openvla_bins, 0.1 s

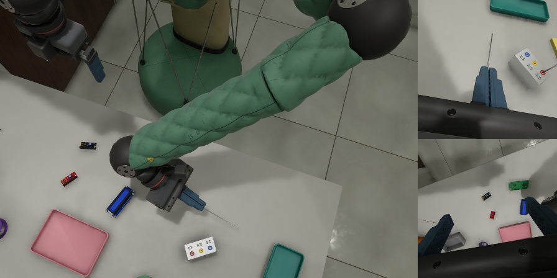R -266 -148 696, -1 36 93, 90 41 -15, 110. L -24 156 842, 67 57 48, -47 82 -32, 0. Camera 903, 1 -36 -93

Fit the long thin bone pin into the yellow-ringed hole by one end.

128 128 128 128 128 128 255 127 126 116 134 117 133 1
